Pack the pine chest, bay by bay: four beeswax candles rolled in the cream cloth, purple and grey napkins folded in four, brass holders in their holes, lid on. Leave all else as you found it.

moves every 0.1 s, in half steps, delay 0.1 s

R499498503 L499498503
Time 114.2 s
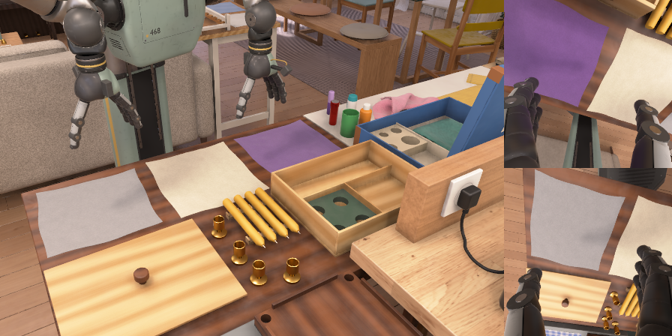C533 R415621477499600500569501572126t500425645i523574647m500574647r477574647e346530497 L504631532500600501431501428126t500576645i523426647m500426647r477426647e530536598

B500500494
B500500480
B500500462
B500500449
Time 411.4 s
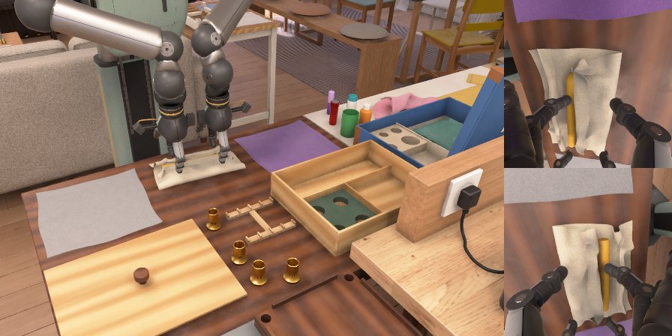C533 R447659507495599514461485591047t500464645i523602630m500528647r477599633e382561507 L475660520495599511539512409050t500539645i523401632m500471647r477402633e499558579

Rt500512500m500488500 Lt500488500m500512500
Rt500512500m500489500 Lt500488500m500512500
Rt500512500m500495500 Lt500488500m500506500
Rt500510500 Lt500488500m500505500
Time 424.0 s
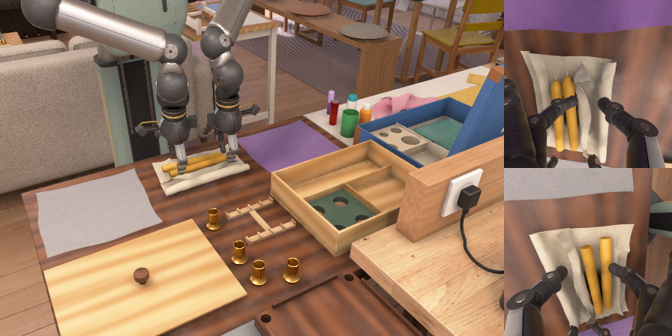C533 R448658506493598517461481590056t500462645i523602629m500536646r477602629e386560508 L482660517496600509542510410029t500524645i523403634m500478646r477398629e499556579

R465464529490496507500e489452510 L507476510i500496496
R455478539488496508500e487456509 L511474512
R449486541487496509500 L514476518499500498500
R447492542488494511500 L514480522496500497500i500496497
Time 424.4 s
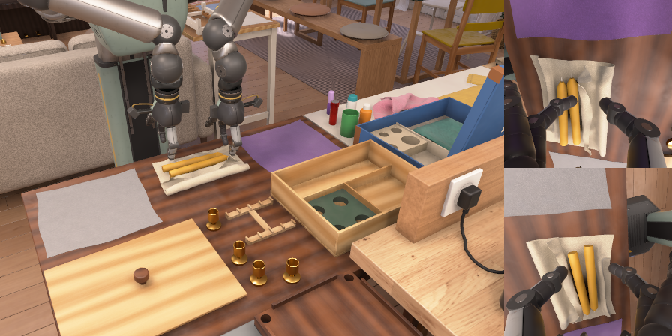C533 R440651512488599510460486590056t500462645i523602629m500536646r477602629e382550509 L484655519496600508542509410030t500525645i523403634m500477646r477397629e500552581

R448492544488494511500e495476507 L514482522495500498500
R447492545488494511500e504462516 L515484526495500498500
R447492545486494512500e505466515 L516486528494500496500i500496496
R447492545488494511500e508480512 L515486526
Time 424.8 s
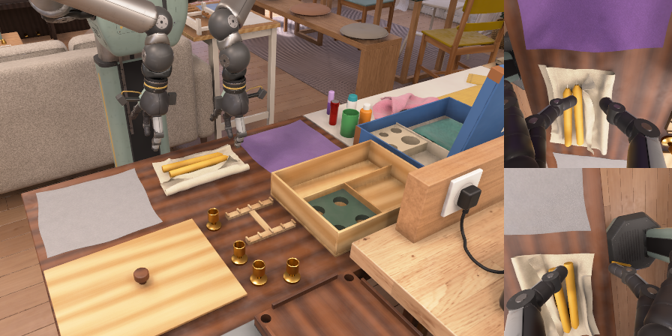C533 R430650520481598500457491590056t500462645i523602629m500536646r477602629e380544511 L487652523497600505542506410030t500525645i523401632m500477646r477397629e506548587

R448492544488494511500e512476514 L514488524496500497500i500496497
R449494541487494509500e521464523 L512488519496500497500
R455494539488494508500e520470521 L509490518497500499500
R463494532491496509500 L505492515497500499500i500499499
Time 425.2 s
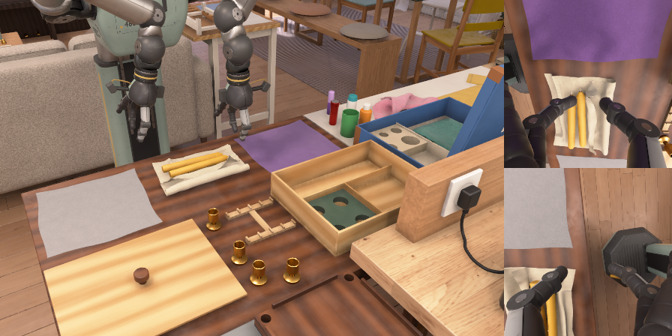C533 R417649529474596488452498588056t500462645i523602629m500536646r477602629e382537515 L490649528500600502542502409030t500525645i523398630m500477646r477397629e511545592

R472494523495498507500 L505494511
R482496514497498504500 L503496505
R490498507
R496500505498500501500 L499498503
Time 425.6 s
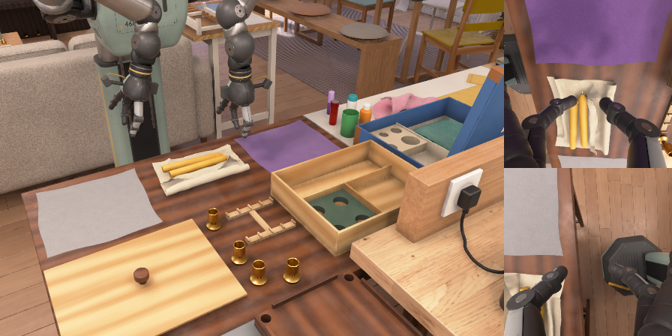C533 R412648533470594483451500587056t500462645i523602629m500536646r477602629e384534517 L491649530500600501542501409030t500525645i523398629m500477646r477397629e513544594

hold
hold
R499498503
hold
L498498505
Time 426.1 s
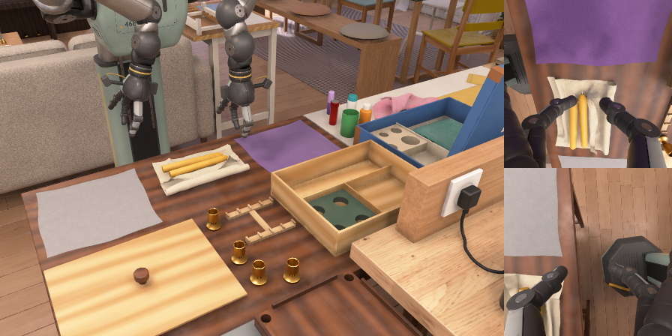C533 R412648534470594483451500587056t500462645i523602629m500536646r477602629e385534517 L491648530500600501542501409030t500525645i523398629m500477646r477397629e513544594

L498498510500498500500
L498498523
L499500538501496502500
L498498557504494503500
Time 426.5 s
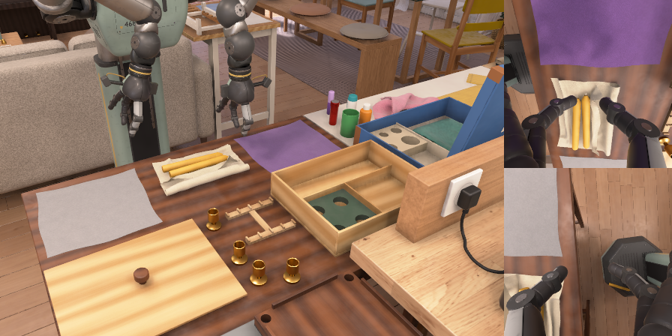C533 R412648534470594483451500587056t500462645i523602629m500536646r477602629e385534517 L491648534500600501543501410030t500525645i523398629m500477646r477397629e515544596

L498498575506492504500
L497500587506490504500e534494545
L497500591506490504500
L498498593506492504500
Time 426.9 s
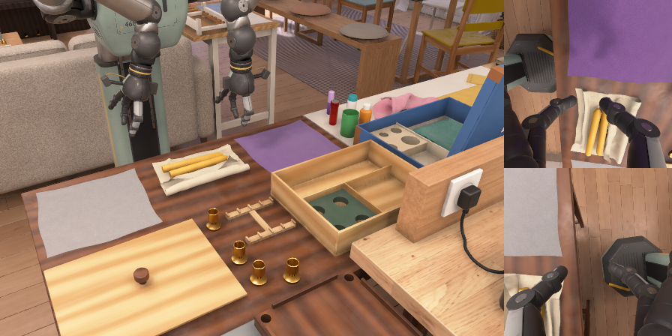C533 R412648534470594483451500587056t500462645i523602629m500536646r477602629e384534517 L490649550497600504549505413030t500525645i523398629m500477646r477397629e522543605

L497498591509492504500
L495502592509490504500
L495506592509488504500e528506551
L493512593510488506500e528508551
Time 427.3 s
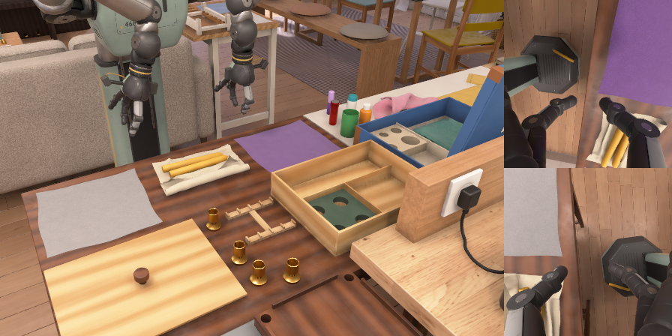C533 R412648534470594483451500587056t500462645i523602629m500536646r477602629e384534517 L490649568494599509554511417030t500525645i523398629m500477646r477397629e530543617

L492516589510488506500
L492522589511488508500
L491528588511488508500
L489534584511488508500e533552551
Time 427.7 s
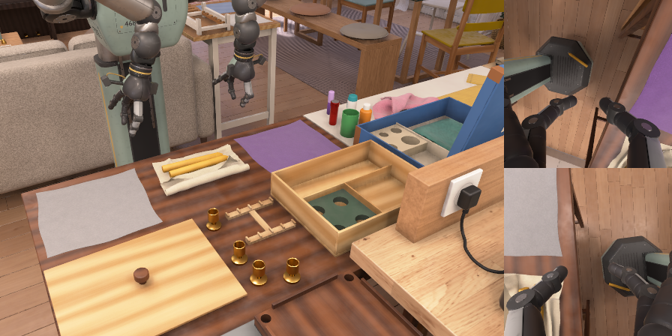C533 R412648534470594483451500587056t500462645i523602629m500536646r477602629e385534517 L488653590487598515562520424030t500525645i523398629m500477646r477397629e536547629

L487540581511486508500e530560550
L487550572508484507500
L483560565507480505500e519566537
L479572551503476501500e517572529
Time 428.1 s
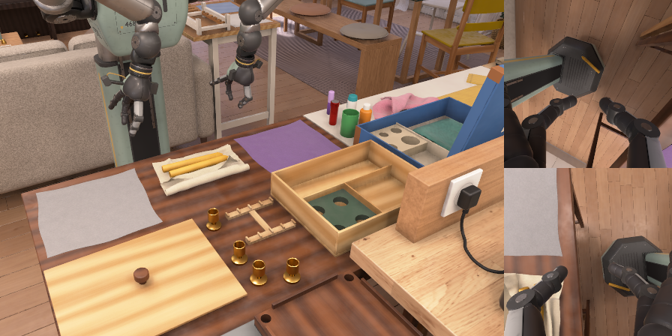C533 R412648534470594483451500587056t500462645i523602629m500536646r477602629e384535517 L485663607479596520569529433030t500525645i523398629m500477646r477397629e542558641

L478580536498474496500e510580520
L476584528497474495500e506582512
L477584521496474493500e502584513
L478584518496474493500e496576506
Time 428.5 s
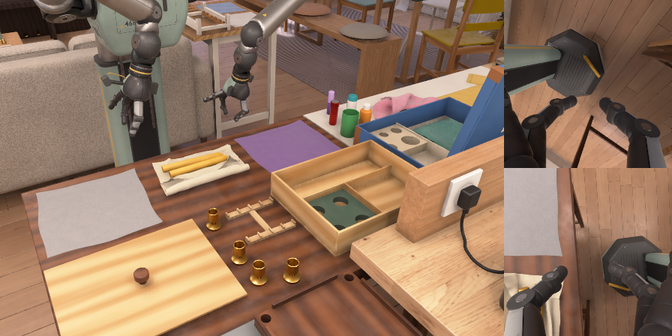C533 R412648534470594483451500587056t500462645i523602629m500536646r477602629e385534517 L481679614478596516579528446030t500525645i523398629m500477646r477397629e545575646

L475584517495474494500
L471584514495476494500
L469584514497476495500
L465586511496474493500
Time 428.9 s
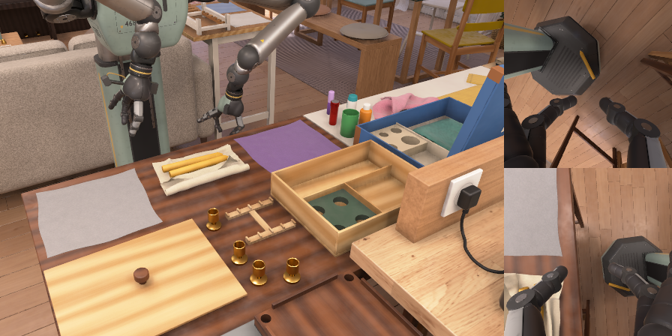C533 R412648534470594483451500587056t500462645i523602629m500536646r477602629e385534517 L475701618480598509591522464030t500525645i523398629m500477646r477397629e544591646

L464584509497476490500e478578489
L462582506497476490500e471580488
L460582505497476490500
L459580503497476490500
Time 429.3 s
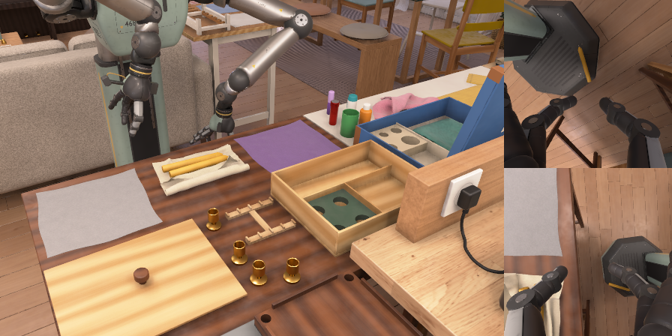C533 R412648534470594483451500587056t500462645i523602629m500536646r477602629e385534517 L467720619486599505597515481030t500525645i523398629m500477646r477397629e539608642

L459580503497476490500
L458582501497476490500
L459580503497478490500e450566476
L459578503500478491500
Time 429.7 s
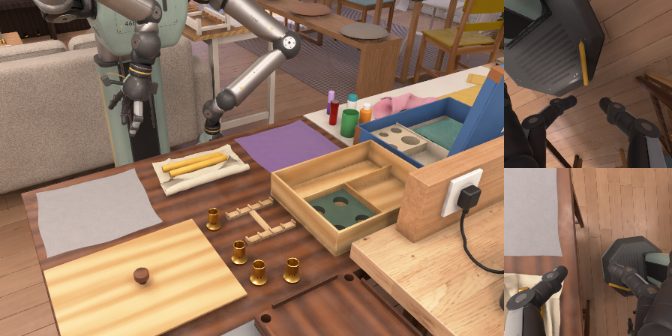C533 R412648534470594483451500587056t500462645i523602629m500536646r477602629e385534517 L458738619493600502600507499030t500525645i523398629m500477646r477397629e529624638

L462572501498480492500
L470560502498484492500
L477544503499488494500
L485526501498492496500
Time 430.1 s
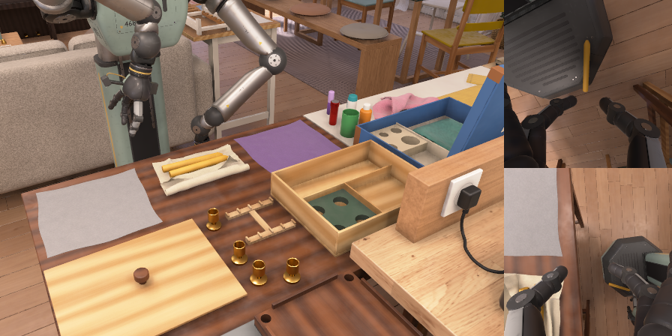C533 R412648534470594483451500587056t500462645i523602629m500536646r477602629e385534517 L451753620499600501599501513030t500525645i523398629m500477646r477397629e517637634

L492514502
L498504501500498500500
hold
hold
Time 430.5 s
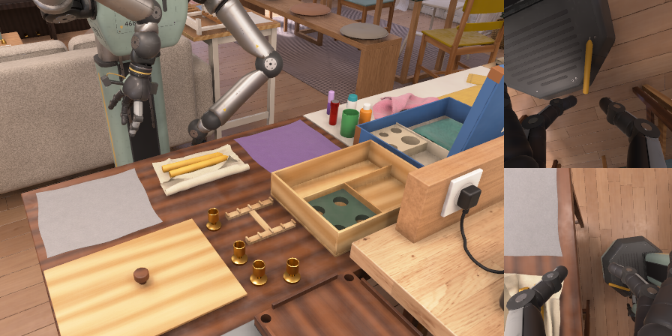C533 R412648534470594483451500587056t500462645i523602629m500536646r477602629e385534517 L450756620500600501599500516030t500525645i523398629m500477646r477397629e514640634

hold
hold
hold
L499500498
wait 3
L498500501
Re497500504 L498506501e500506496
